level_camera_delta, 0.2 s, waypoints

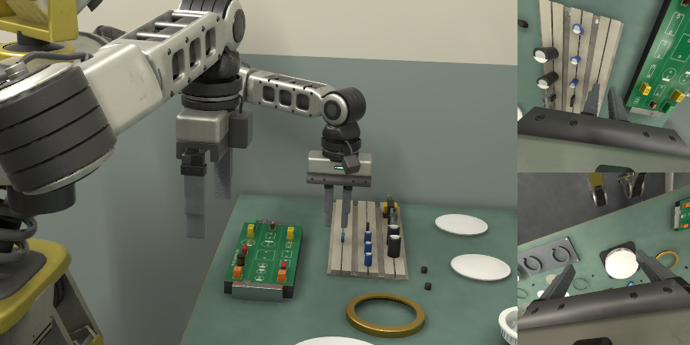R -48 341 850, 0 100 0, 20 0 98, 110. L 150 552 1324, 0 100 -1, -99 0 12, 17. Base. Camera 1411, 1 33 94, 100 -2 0

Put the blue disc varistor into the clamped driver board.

L513508509501500499500 B500500500
